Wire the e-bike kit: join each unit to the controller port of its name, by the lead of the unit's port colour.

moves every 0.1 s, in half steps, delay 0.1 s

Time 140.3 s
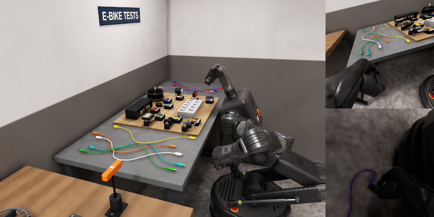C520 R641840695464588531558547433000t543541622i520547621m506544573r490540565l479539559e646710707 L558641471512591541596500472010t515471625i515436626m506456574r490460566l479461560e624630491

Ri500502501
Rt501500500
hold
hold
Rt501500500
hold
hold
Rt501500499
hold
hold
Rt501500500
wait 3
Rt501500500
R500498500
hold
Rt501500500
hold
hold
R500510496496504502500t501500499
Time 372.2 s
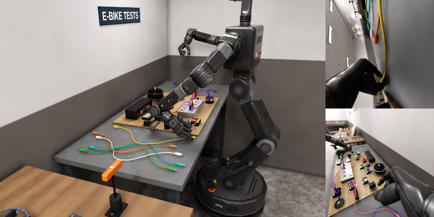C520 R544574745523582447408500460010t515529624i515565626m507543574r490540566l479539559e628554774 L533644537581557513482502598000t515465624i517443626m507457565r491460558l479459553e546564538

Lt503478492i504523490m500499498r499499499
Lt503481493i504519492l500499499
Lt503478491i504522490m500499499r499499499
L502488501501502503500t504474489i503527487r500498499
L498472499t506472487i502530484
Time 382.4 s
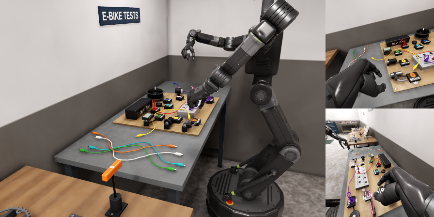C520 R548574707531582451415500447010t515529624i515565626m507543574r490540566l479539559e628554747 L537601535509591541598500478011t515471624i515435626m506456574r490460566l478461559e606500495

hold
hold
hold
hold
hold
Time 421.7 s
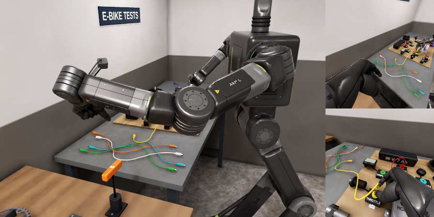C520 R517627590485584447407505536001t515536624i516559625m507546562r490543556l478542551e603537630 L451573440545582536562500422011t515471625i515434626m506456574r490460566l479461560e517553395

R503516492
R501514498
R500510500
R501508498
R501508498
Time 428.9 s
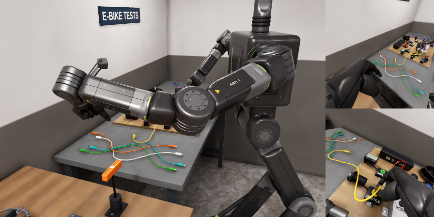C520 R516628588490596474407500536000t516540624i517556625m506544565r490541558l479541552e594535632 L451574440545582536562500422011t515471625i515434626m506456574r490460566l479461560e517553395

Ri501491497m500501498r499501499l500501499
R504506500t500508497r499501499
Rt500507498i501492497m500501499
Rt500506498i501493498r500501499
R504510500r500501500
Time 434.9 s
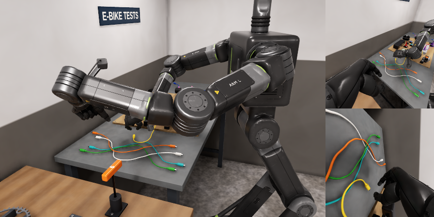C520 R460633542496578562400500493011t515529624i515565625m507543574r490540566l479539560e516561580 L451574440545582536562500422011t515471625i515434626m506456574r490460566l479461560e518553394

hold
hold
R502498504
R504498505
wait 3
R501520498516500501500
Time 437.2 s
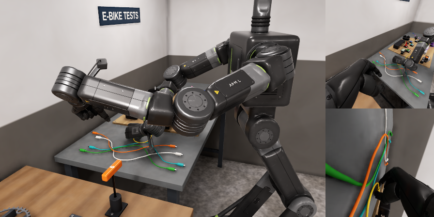C520 R460644541494557582400498494004t514534624i515562626m507543574r490540566l479539560e515572563 L451574440545582536562500422011t515471625i515434626m506456574r490460566l479461560e517553394

Rt501504500i501494500
Rt501502500i500498499
Rt502510496i502487495m500500499r500500499l500500499
Rt503522491i504477490m500500497r500500497l501500497
Rt504527488i505472487
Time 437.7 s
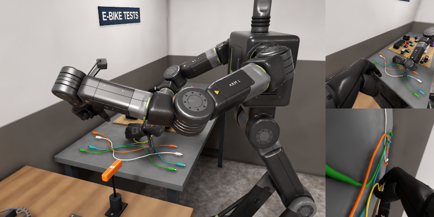C520 R460644541494557582400498494000t515536624i516559625m507543573r490540565l479539559e515572563 L451574440545582536562500422011t515471625i515434626m506456574r490460566l479461560e517553394

Rt504529487i506471486m500500497r500500497l501501497
Rt504528487m500500497r500500497l501500497
Rm500500497r500500497
Rt504525489i505474488m500500497r500500497l500500498
Rt504528487i506471485m500500497r500500497l500500498
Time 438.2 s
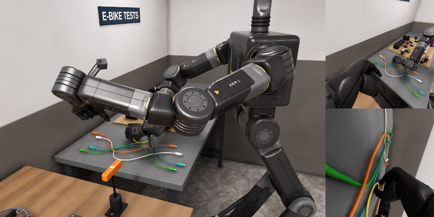C520 R460644541494557582400497494000t514537624i516558625m507544568r491540560l479539554e515572563 L451574440545582536562500422011t515471625i515434626m506456574r490460566l479461560e517553394

Rm500500497l500500498
Rm500500497r500501498l500501498
Rm500500497
hold
Rm500501498r499501499l500501499
hold
R503494502
R502476504r500502499l500501499e494482510
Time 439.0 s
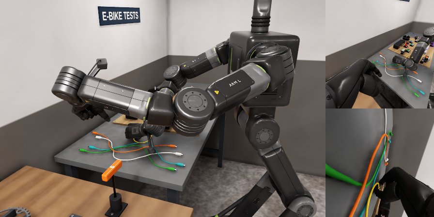C520 R460644541494557582400498494000t514537624i516558625m507545563r490541557l478541551e515572563 L451574440545582536562500422011t515471625i515434626m506456574r490460566l479461560e517553394

R504452505497498501500t504525489i505474488e489466524
R511420512491494499500t503517494i503481493m500500499e488444556
R520396520482490498500t502512496i502486495e496430588
R530374531476486496500t503513495i503484494e508418612
R537360535472484496500t503517494i504482493e524408625
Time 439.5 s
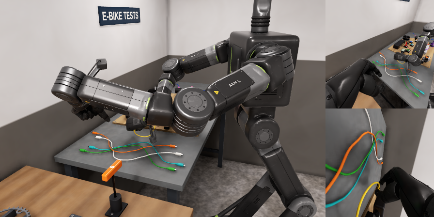C520 R462629543490563577401498489000t514536624i516559626m507545562r490543556l478542550e514558578 L451574440545582536562500422011t515471625i515434626m506456574r490460566l479461560e518553394

R542356539470482495500t503520492i504479491e540406626
R542356539468482494500t503523490i503476489e557412622
R542358541469480492500t504525489i502473487e573416616
R544360543470480490500t505528487i502471485m500500501
R546360544469480489500t507528487
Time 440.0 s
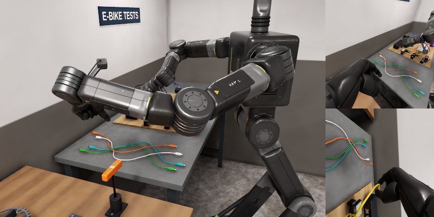C520 R471596551483581556403498474000t513537623i517558625m507545562r490543556l478542550e528538607 L451574440545582536562500422011t515471625i515434626m506456574r490460566l479461560e517553394

R550362544469480489500
R558368550466480486500
R574384552465478484500
R595412556463476481500
R613442561463474481500
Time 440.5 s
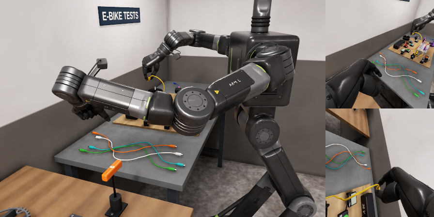C520 R486567562485594530409498458000t514537623i517558625m507545563r490543556l478542550e559529627 L451574440545582536562500422011t515471625i515434626m506456574r490460566l479461560e517553394

R627482561464476479500
R632512557465478480500
R631536551471478479500e682536498
R628546549472480480500e671536479
R627550546474480478500e656536465
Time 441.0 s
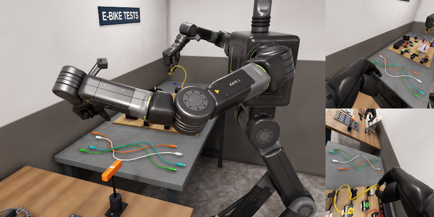C520 R516567574497600501419499442000t514537623i517558625m507545563r490543556l478542550e602537631 L451574440545582536562500422011t515471625i515434626m506456574r490460566l479461560e517553395

R627550546474480478500e642532453
R627552546475480477500e627530446
R626554548477480476500
R625552550477480476500t508528487
R623556553479480474500e572506451
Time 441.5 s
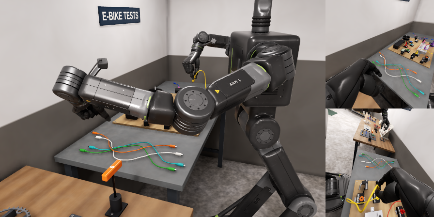C520 R547579584516597482429498430000t514537623i517558625m507545563r490543556l478542550e632543618 L451573440544582536562500422011t515471625i515434626m506456574r490460566l479461560e517553395

R609560568480478473500
R583564585480474473500
R532562606485472476500
R479554617492472483500
R434544617497474491500e368494572
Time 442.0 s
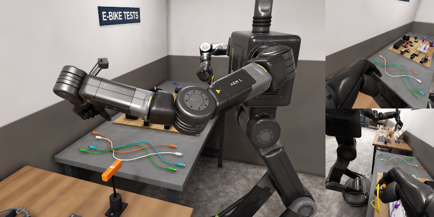C520 R566593603538588472444498417000t516537624i517558625m507545563r490543556l478542550e629541620 L452573440544582536562500422011t515471625i515434626m506456574r490460566l479461560e517553395

R412540610500476496500t502529487i505470485
R407550600501480498500
R417568589504482498500
R440584568504484498500
R460590548504488500500
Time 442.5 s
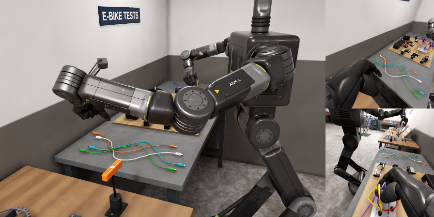C520 R547606627545587478459498409000t514537624i516558625m507545563r490543556l478542550e593538632 L451574440545582536562500422011t515471625i515434626m506456574r490460566l479461560e517553395

R479576529503492502500
R489556517503494502500
R497528508
Rt504522491i504476490m500500499
Rt503514495i502484494r500501499
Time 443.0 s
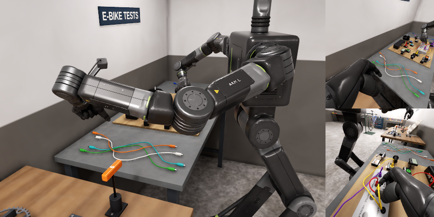C520 R543621633546587482464499407000t513537624i516558625m507545563r490543556l478542550e579538632 L451574440545582536562500422011t515471625i515434626m506456574r490460566l479461560e517553395

Rt503513496i502485495
Rt503514496
hold
hold
hold
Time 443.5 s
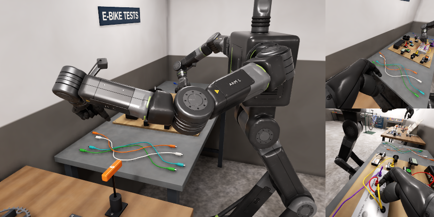C520 R543621633546587482464500407001t514536624i516558626m507545562r490544555l478542550e579538632 L451574440545582536562500422011t515471625i515434626m506456574r490460566l479461560e517553395

hold
hold
R502496494
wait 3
R511502502502500497500
R518508505504500493500
R526512507505500492500
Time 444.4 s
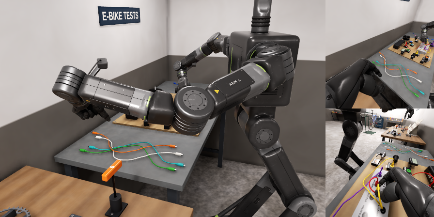C520 R544621633547587483464501407001t514536624i516558626m507545562r490544555l478542550e580538632 L451574440545582536562500422011t515471625i515434626m506456574r490460566l479461560e517553395

R525512506504500493500
R517514504503500495500
R509514501
R503512499
R501510498
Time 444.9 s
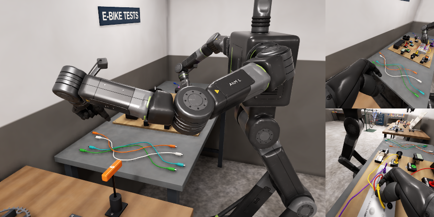C520 R548625635551585485464505407000t514536624i516558626m507545562r490544555l478542550e578539631 L451574440545582536562500422011t515471625i515434626m506456574r490460566l479461560e517553395

R501508498e498510496
R502506497
hold
R502500497t502517494i503482493m500500501r499500500
Rt503520493i504479492
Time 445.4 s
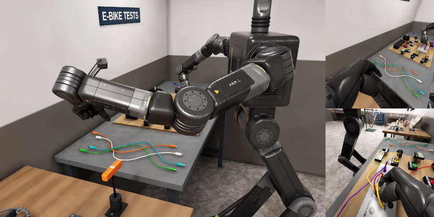C520 R548627635551585485464505407000t514536624i516558626m507545562r490544555l478542550e578540631 L451574440545582536562500422011t515471625i515434626m506456574r490460566l479461560e517553395

Rt503523491i504477490
Rt504526489i504474488
Rt503523491i500477490
Rt503525489i502474487
Rt504528488i504471486
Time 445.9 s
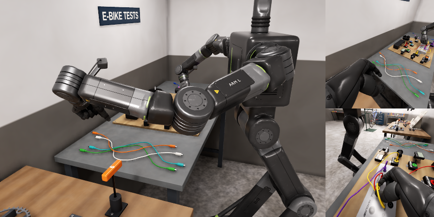C520 R548627635551585485464505407000t514537624i518558626m507545563r489544555l478542550e578540631 L451574440545582536562500422011t515471625i515434626m506456574r490460566l479461560e517553395

Rt505531485i505468483
R501500498
R500506500i506469484
R499510502
R501514503
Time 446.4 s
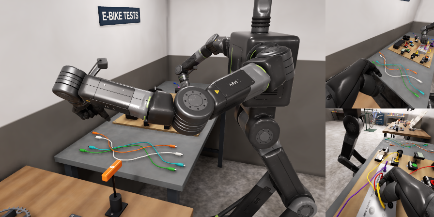C520 R548627635551585485464505407000t514537624i516558626m507545563r489544555l478542550e577540631 L451574440545582536562500422011t515471625i515434626m506456574r490460566l479461560e517553395

R501512503
hold
hold
hold
R503510502
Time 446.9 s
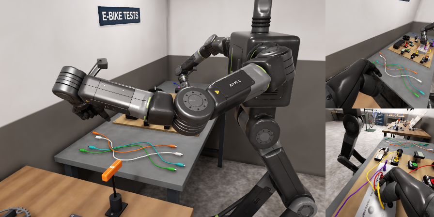C520 R547628635551585485464505407000t515537624i516558626m507545563r489544555l478542550e576541631 L451574440545582536562500422011t515471625i515434626m506456574r490460566l479461560e517553395

R503512502
R503514502
R504516505
hold
hold
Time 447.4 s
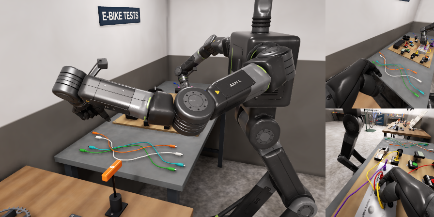C520 R547629635551585484464504407000t517537624i516558626m507545563r489544555l478542550e574542631 L451574440545582536562500422011t515471625i515434626m506456574r490460566l479461560e517553395

hold
R503504502
R504496500
R506490499
R504484498
R504484498
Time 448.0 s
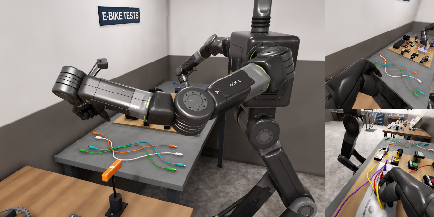C520 R548629635551585485464505407000t515537624i516558626m507545563r489544555l478542550e577541631 L451574440545582536562500422011t515471625i515434626m506456574r490460566l479461560e517553395

hold
hold
hold
hold
R502498497
